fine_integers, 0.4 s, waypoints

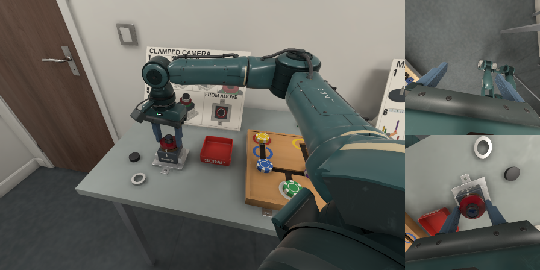R 495 -227 931, 0 0 -100, 83 55 0, 58. L 356 374 1072, 0 0 -100, 0 -100 0, 110. Base. Head -37 38. Camera 98 -52 1282, 62 -48 -62, -61 -79 0
49533,-22661,93112,14887,27665,-51,5777,35555,37396,107249,31416,26,8,11000,0,0,0,-6536,6656

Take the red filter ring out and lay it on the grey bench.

49529,-22663,93569,14882,27669,-39,4387,35560,37399,107249,31416,32,12,11000,6,0,2,-6513,6658
